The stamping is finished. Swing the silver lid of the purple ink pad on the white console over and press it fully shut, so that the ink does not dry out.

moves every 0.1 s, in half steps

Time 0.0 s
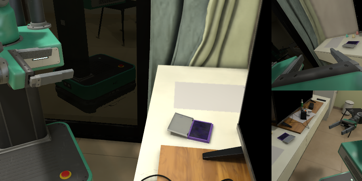C527 R447572437572514568563526427110e379488407

hold
R504502500496500500500
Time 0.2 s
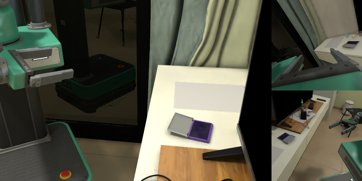C527 R447572437572514568563526427110e379488407

R508504500492500498500
R520506501482500493500
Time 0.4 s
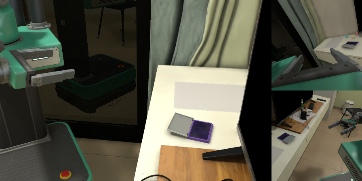C527 R448572437573516567563523426110e380487408

R530510501471500489500
R544514502459500486500
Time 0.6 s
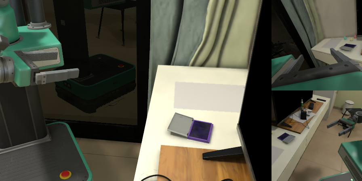C527 R450573437573519566564514425110e382485409

R554518501449500483500
R562520501441496483500
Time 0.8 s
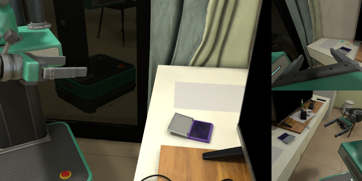C527 R456575437574525562564498424110e386481412

R564522501437494483500
R564524501437492485500
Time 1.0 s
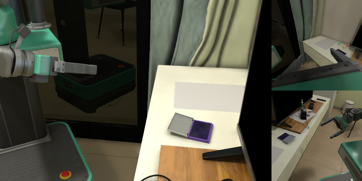C527 R464578437575536556566472430110e391476415

R564524499437490485500
R564524499437488487500
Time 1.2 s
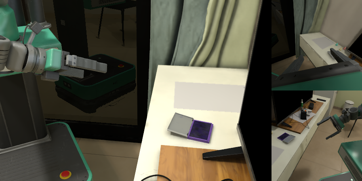C527 R469580437575542552566459438110e396472419

R562524499438486491500
R562524499436484493500
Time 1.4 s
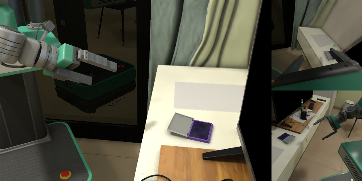C527 R477583437574552544568441456110e401469424

R562524499438482493500
R562524499438478495500
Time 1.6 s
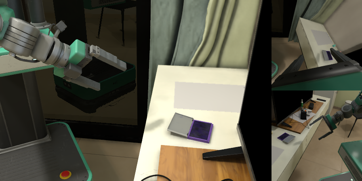C527 R483586437572559537568432474110e406466429

R562524499438476497500
R560526497440474499500
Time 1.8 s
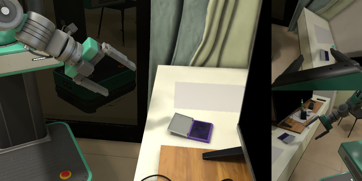C527 R488587437570564532569428490110e410464435

R560526497440474501500
R560526495442472503500
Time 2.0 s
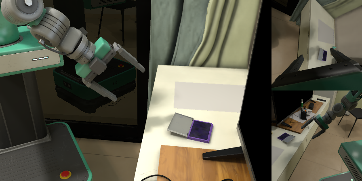C527 R494590437567570525569429512110e415463440

R558526497444470505500
R558530495443468509500
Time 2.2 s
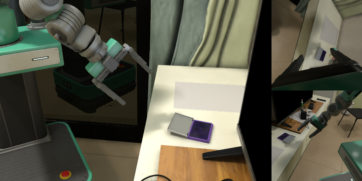C527 R500593436564575517568434533110e419462444

R556532497445468511500
R554532497447468513500
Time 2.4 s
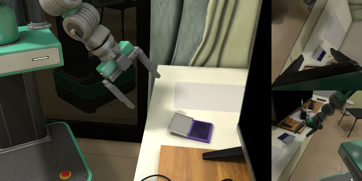C527 R507597436559581508564448557110e423463449

R552534493447466515500
R550538492449464517500
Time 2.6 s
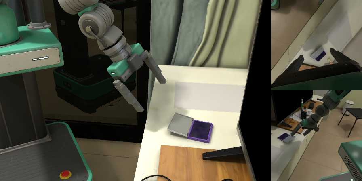C527 R513601435553585499558464573110e428464453

R549540490451464518500
R541540490457466518500
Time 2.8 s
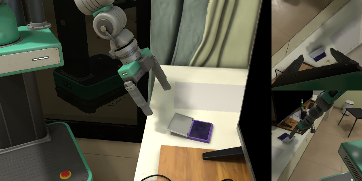C527 R518605434549587492549480585110e434467456

R532536492463470518500
R520528493473478515500
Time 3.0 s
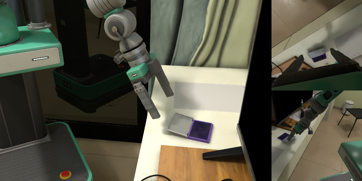C527 R521608433544589486541494591110e439471458

R512518495484486509500
R504510496492494504500
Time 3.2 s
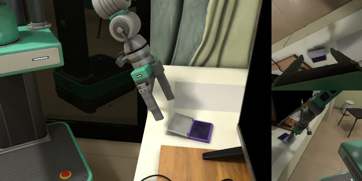C527 R522610433542589484537499593110e441473460

R502504498496498502500
hold
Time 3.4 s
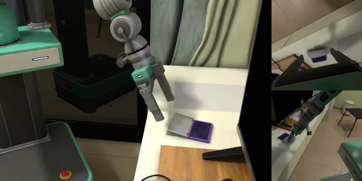C527 R522610433542589483537500593110e442473460

R500500500
hold
R500502500
R508506496498500494500
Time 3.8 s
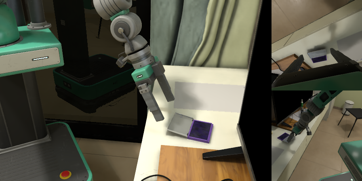C527 R522611433542589483537500593110e442474460

R516514493497500488500
R522526491493500482500
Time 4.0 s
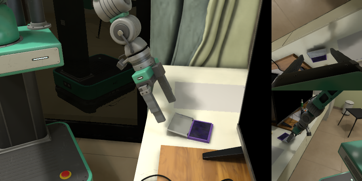C527 R523612432545587482537500593110e443475460

R525532489491500478500
R520534493491500480500
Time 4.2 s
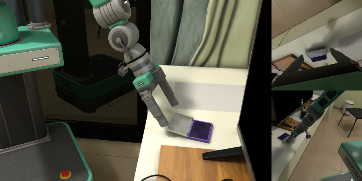C527 R526615431552583480537500593110e445478459

R514526495495500484500
R506518498497500490500
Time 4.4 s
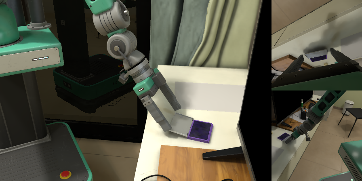C527 R528618430556580478537500593110e447481459

R502512498498500494500
hold
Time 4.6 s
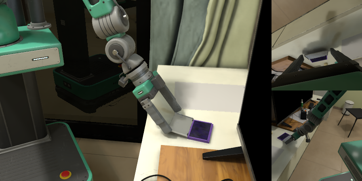C527 R528619430558578477537500593110e448483458

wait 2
R498500500500500500482
hold
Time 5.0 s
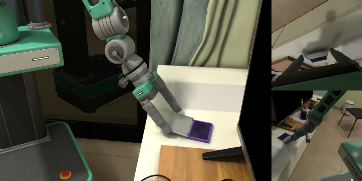C527 R528619430558578477537500593110e448483458

hold
hold
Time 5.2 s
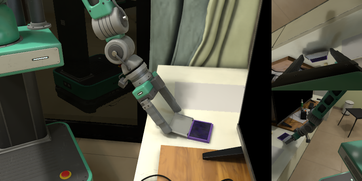C527 R528619430558578477537500593103e448483458

hold
hold
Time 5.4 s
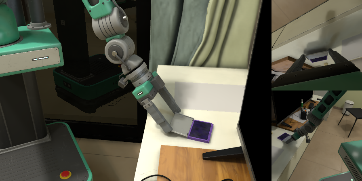C527 R528619430558578477537500593096e448483458

R500500500500500502500
R502496500502500508495
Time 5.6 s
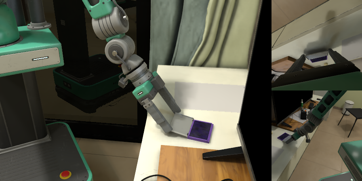C527 R528619430558578477537500593096e448483458

R502492498505500516500
R504484498513500529500
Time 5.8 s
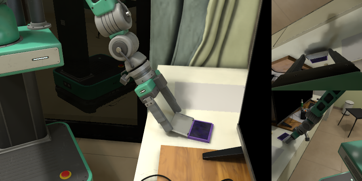C527 R528619430552583479537500593096e448482458

R506480496516500539500
R508478496518500545500
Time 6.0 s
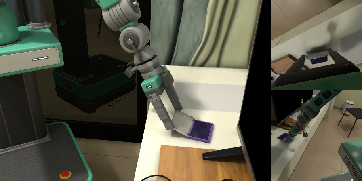C527 R529616430540590484537500593096e447481458

R508480496518500547500
R510480497520500547500
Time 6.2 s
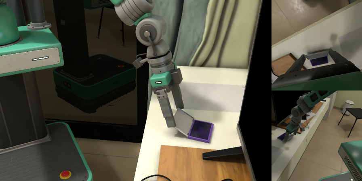C527 R529614429524597490537500593096e448483457

R510484497518500543500
R510490497514500533500
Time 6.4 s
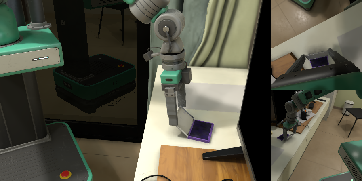C527 R531613429510599496537500593096e451489455

R506494496509500522500
hold
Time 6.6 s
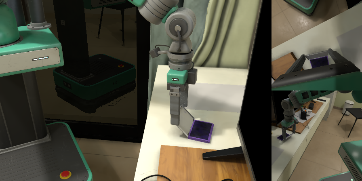C527 R531612429503600499537500593096e454494454

R500498500502500504500
R498500500
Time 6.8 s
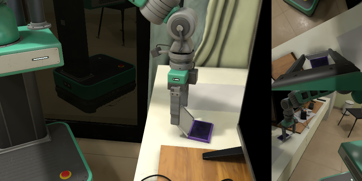C527 R531612429503600500537499593096e454495454

R500500500
hold
R500500500500500500514
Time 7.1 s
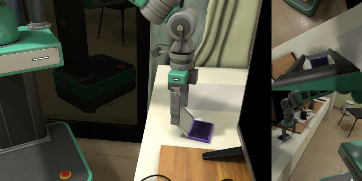C527 R531612429502600500537500593096e454495454

hold
hold
hold
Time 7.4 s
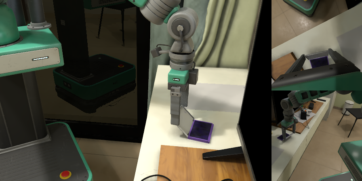C527 R531612429502600500537500593097e454495454

hold
hold
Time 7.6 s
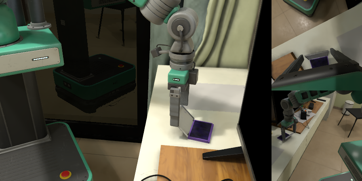C527 R531612429502600500537500593110e454495454

hold
R500502500498500496500
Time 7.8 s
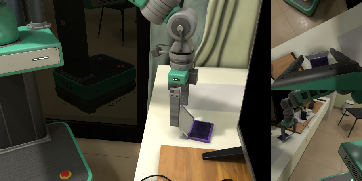C527 R531612429502600500537500593110e454495454

R500502500495500488500
R502502500489500475500
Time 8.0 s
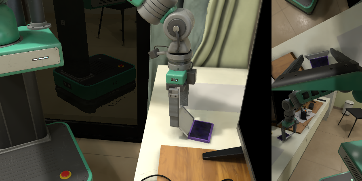C527 R531613429508600497537500593110e453493454

R502504498486500463500
R502504498482500453500
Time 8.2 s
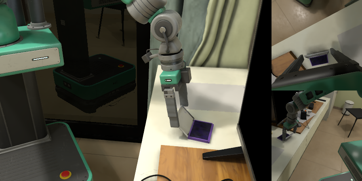C527 R532613428522597492537500593110e451488455

R502504500481500449500
R502502500479500447500
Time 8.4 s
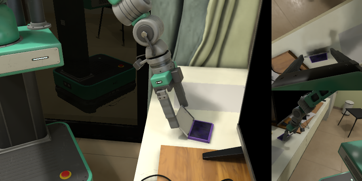C527 R532614428539591485537500593110e448482457

R502500500479500447500
R502498498479500449500
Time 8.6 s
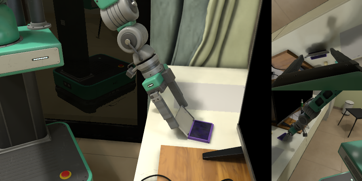C527 R532614428551584480537500593110e446480458

R502498500481500449500
R500498500484500457500
